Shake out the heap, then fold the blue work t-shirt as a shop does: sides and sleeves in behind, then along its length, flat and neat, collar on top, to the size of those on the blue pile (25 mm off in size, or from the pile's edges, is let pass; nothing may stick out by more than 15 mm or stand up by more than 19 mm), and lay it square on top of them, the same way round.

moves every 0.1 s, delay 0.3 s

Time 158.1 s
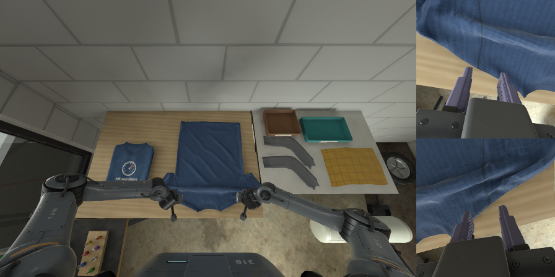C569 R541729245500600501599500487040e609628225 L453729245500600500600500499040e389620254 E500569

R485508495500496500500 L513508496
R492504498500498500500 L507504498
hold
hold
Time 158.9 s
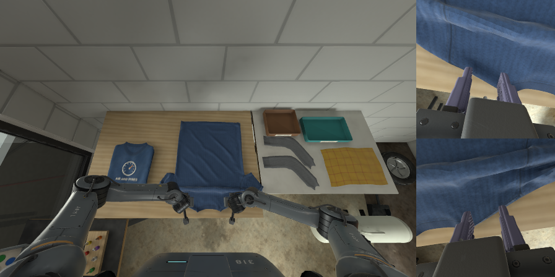C569 R529736241500600500600500499040e601634226 L464736242500600500600500500040e397626254 E500569

R502520500499500500500 L499520500e509505500
R502522501 L499522500500501500500e511505500
R503521501 L499520501e510506498
R503516500 L499516500e507505497
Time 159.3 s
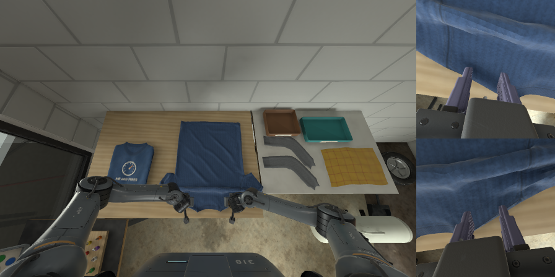C569 R530743241500600500600500499040e599635227 L463743241500600500600500499040e400628253 E500569

R502510499 L500510499e505504498
R500504501 L500505500
R500501500
hold
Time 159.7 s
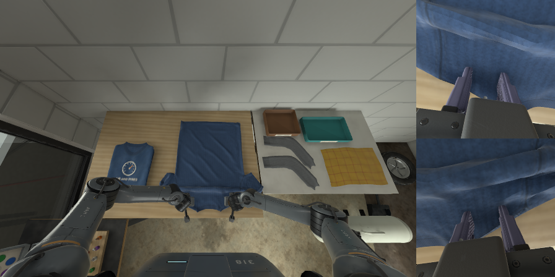C569 R531750241500600500600500499040e596637228 L463750242500600500600500499040e404631252 E500569

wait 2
R500501500
L500501500
hold
R500500499 L500501499
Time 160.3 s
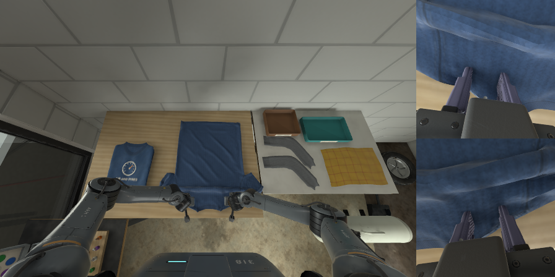C569 R531750241500600500600500499040e596637228 L463750242500600500600500499040e404631252 E500569

R500500497 L499501496
R500501495 L499501494
R499501493 L498501492
R499500494 L498501493
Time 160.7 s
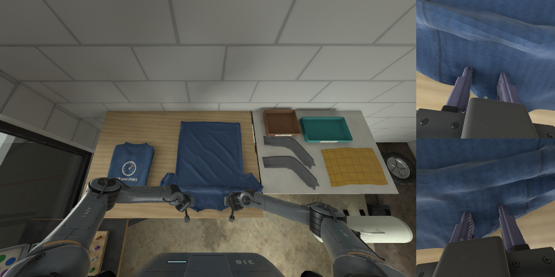C569 R531750241500600500600500499040e596637228 L463750241500600500600500499040e404631252 E500569

R499501494 L498501492
R500501495 L498501492
R500501494 L498501492
R500501494 L498501493
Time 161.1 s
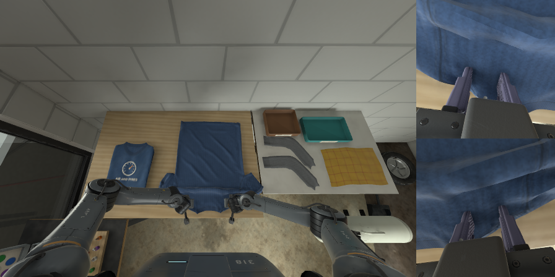C569 R530750239500600500600500499040e596637227 L463750239500600500600500499040e403631251 E500569

R499501494 L498501493
R499501494 L498501492
R499501494 L499502492
R499501494 L499502492
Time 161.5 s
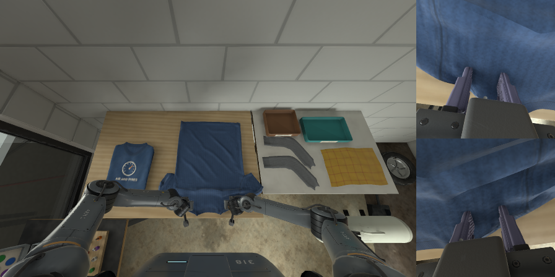C569 R530750236500600500600500499040e596637226 L462750236500600500600500499040e402631250 E500569

R499501493 L498501492
R499501493 L498501491
R499501493 L498501492
R500501495 L499501494
